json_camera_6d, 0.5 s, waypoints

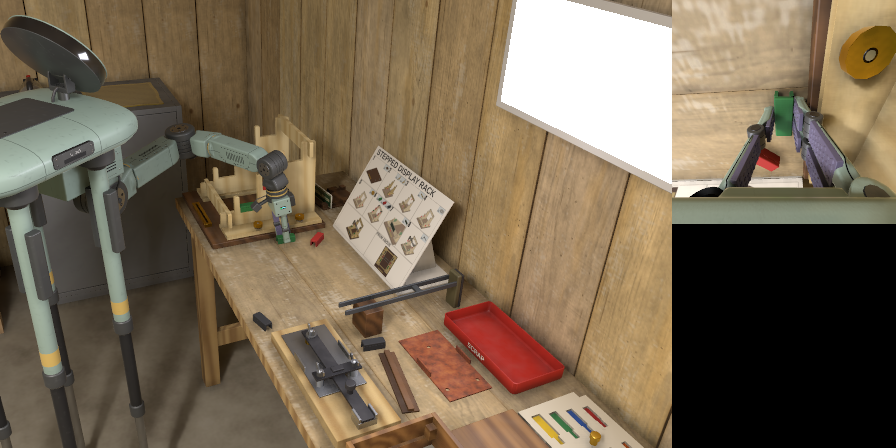R -159 34 2056, 11 84 53, -37 -46 81, 21. Base. Camera 1051, 4 -88 -48
{"arm": {"position": [-0.159, 0.034, 2.056], "rotation": [-0.924, 0.282, -0.258, -0.366, -0.460, 0.809], "gripper": 0.021}, "base": [0.000, 0.000, 0.000]}

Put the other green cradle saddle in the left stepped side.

{"arm": {"position": [-0.244, -0.088, 1.999], "rotation": [-0.919, 0.287, -0.272, -0.381, -0.458, 0.803], "gripper": 0.013}, "base": [0.000, 0.000, 0.000]}
